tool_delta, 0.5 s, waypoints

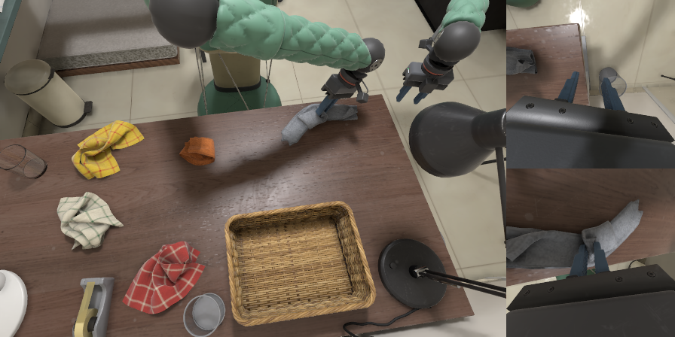R 220 707 513, -41 88 -23, -77 -47 -43, 14. L 481 657 522, 0 100 0, 98 0 -18, 43. Base. Camera 740, -1 92 40, 100 1 0

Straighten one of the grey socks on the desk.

R501498495500500500520 L500500500 B500500500
